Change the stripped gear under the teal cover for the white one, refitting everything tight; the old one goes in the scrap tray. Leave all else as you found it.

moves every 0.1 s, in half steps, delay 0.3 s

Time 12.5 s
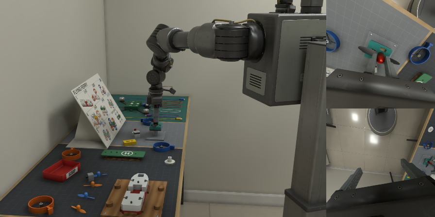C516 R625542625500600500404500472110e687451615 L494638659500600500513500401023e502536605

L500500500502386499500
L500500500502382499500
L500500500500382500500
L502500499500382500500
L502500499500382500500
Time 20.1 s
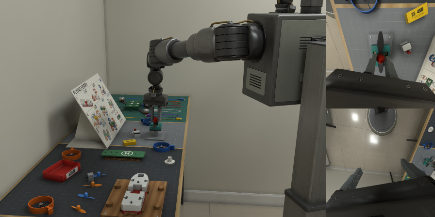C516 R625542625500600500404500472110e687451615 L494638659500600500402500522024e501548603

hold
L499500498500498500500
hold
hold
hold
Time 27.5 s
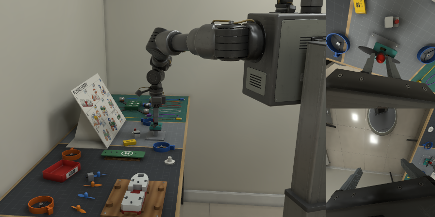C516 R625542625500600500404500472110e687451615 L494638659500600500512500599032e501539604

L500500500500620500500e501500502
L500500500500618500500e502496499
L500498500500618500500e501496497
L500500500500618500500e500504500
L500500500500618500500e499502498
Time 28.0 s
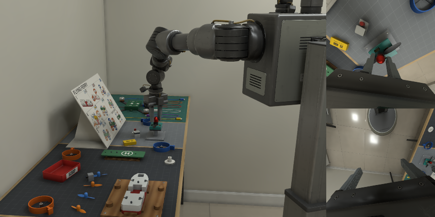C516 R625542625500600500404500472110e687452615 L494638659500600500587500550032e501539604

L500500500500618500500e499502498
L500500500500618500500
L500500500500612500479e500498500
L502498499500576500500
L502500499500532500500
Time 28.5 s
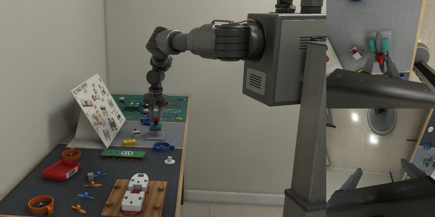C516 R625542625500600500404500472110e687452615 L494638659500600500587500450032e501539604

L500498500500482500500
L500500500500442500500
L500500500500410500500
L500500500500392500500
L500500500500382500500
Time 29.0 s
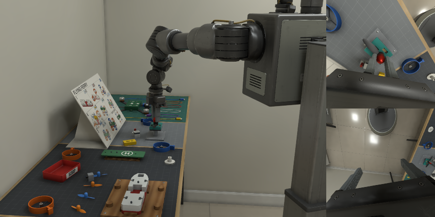C516 R625542625500600500404500472110e687452615 L494638659500600500557500418024e501539604

L500500500500382500500
L500500500500382500500
L500500500500382500500
L500500500500382500500
L500500500500384500500
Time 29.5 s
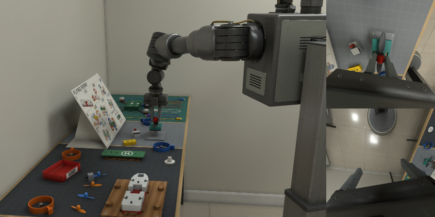C516 R625542625500600500404500472110e687452615 L494638659500600500600500501024e501545604

L500500500500382500500e501506497
L500500500500382500500
L500500500501382502500e497496499
L500500500500382500500
L500500500500382500500e500498500
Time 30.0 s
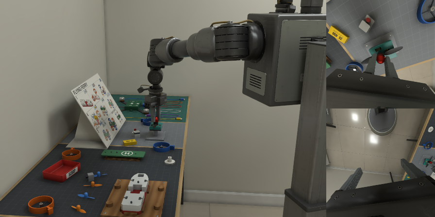C516 R625542625500600500404500472110e687452615 L494638659500600500559500581024e502548603

L500500500500382500500
L500500500500384500500e498496496
L500500500500382500500
L500500500500384500500e498496501
L501500502500382500500
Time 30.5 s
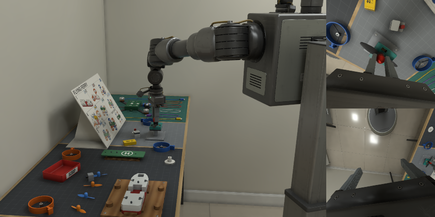C516 R625542624500600500404500472110e687451615 L494638659500600500450500587024e501548603

L501500502500380500500e501496502
L501500502500388500510
L500500500500422500509
L500500500500460500500
L500500500500486500500
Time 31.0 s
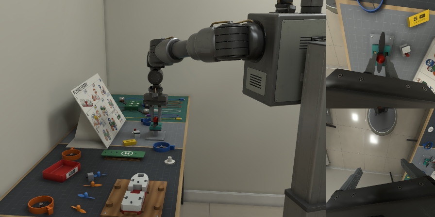C516 R625542624500600500404500472110e687451615 L494638659500600500400500501024e501548603

hold
hold
L500498500
hold
hold
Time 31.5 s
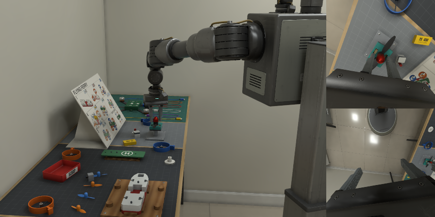C516 R625542625500600500404500472110e687451615 L494638659500600500403500474033e501549603

hold
L500500500500530500500e498488501
L500500500500564500500
L502498499500594500500
L502500499500608500500
L500500500500614500500
L500500500500616500500
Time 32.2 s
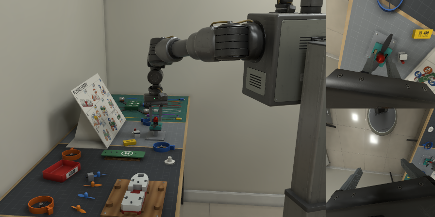C516 R625542625500600500404500472110e687451615 L494638659500600500400500503033e501546603

L500498500500618500500
L499500498500618500500
L500500500500620500500e503470505
L500500500500618500500e502478504
L500498500500616500500
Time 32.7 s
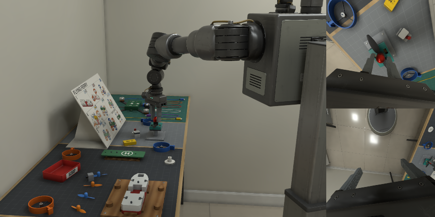C516 R625542625500600500404500472110e687451615 L494638659500600500451500587033e501542604

L500498500500616500500e499498498
L500498500500616500500e499504498
L499502498500618500500
L500500500500620500500e500500500
L502500499500618500500
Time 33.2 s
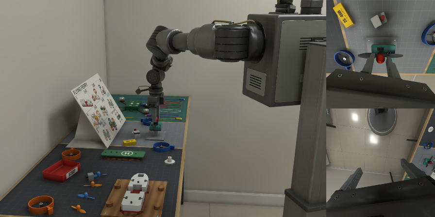C516 R625542625500600500404500473110e687452615 L494637659500600500550500587033e501539605

L500500500500618500500e498504496
L500498500500620500500e498504501
L500500500499618498500e502506499
L500500500499618498500e502500499
L500500500500618500500e499500498
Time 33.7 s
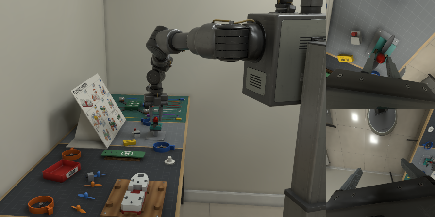C516 R625542625500600500404500472110e687451615 L494638659499600500600501500033e501539604

L500500500500612500479
L500500500500578500500e502496499
hold
L500498500502482499500e492514493
L500498500500442500500
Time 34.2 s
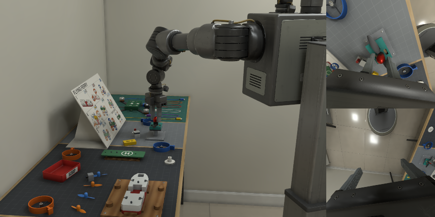C516 R625542625500600500404500472110e687451615 L494638659500600500554500416027e502538605

L500498500500410500500
L500498500500392500500
L500498500500382500500
L500498500501380502500
L500498500501382502500
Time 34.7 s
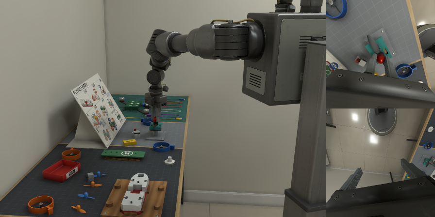C516 R625542625500600500404500472110e687451615 L494638659500600500581500441023e501542604

L500498500502384499500
L500498500500384500500
L500498500500382500500e501506502
L500498500500380500500
L500498500501384502500e496500497
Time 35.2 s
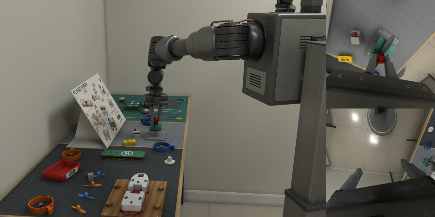C516 R625542625500600500404500472110e687451615 L494638659500600500591500541023e501547603

L500498500500382500500e499498498
L500498500500380500500e500494500
L500498500500382500500
L500498500500382500500e498496501
L500498500500382500500
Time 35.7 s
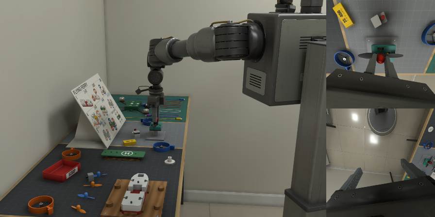C516 R625542625500600500404500473110e687451615 L494638659500600500511500599023e501548603

L500498500500380500500e500498504
L500498500500382500500e500498504
L500498500500384500500e499498498
L500498500500382500500e500498500
L500498500500390500510
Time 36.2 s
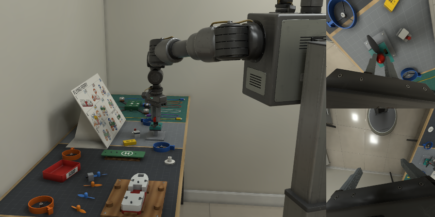C516 R625542625500600500404500472110e687451615 L494638659500600500426500567023e501548603

L500498500500422500500e501500502
L500498500500460500500
L500500500500486500500
hold
hold
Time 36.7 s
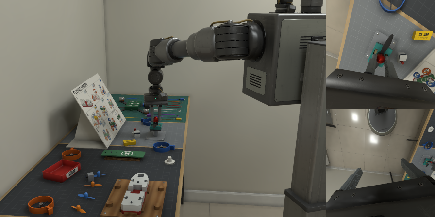C516 R625542625500600500404500472110e687451615 L494637659500600500403500478032e501548603

hold
hold
hold
L502498499500532500500
L502498499500564500500
L500498500500592500500
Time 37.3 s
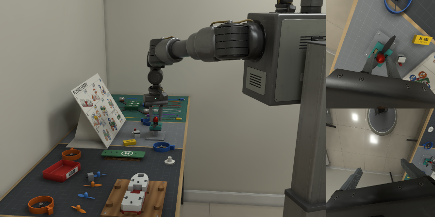C516 R625542625500600500404500472110e687451615 L494638659500600500403500474033e501548603

L500500500500608500500e498476505
L500500500500618500500
L499500498500618500500
L500498500500618500500
L500498500500616500500
